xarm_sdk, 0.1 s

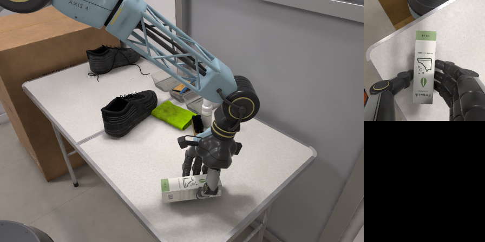R 829 114 62, -29 -6 -95, -20 98 0, 42, tips 0 -34 176, 30 30 178, 0 30 178, -30 30 178. Camera 823 -417 675, -6 80 -60, 100 6 -2
arm.set_servo_cartesian([828.6, 113.7, 61.5, -179.8, -17.5, -168.5])
arm.set_gripper_position(232)
arm.move_thumb(0.0, -34.4, 175.9)
arm.move_index(30.3, 30.3, 178.1)
arm.move_middle(0.0, 30.4, 178.1)
arm.move_ring(-30.3, 30.4, 178.1)

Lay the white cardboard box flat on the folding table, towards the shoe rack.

arm.set_servo_cartesian([829.0, 113.5, 53.6, -179.8, -17.4, -168.5])
arm.set_gripper_position(150)
arm.move_thumb(0.0, -26.8, 174.5)
arm.move_index(30.3, 26.9, 177.3)
arm.move_middle(0.0, 26.7, 177.1)
arm.move_ring(-30.3, 26.7, 177.1)
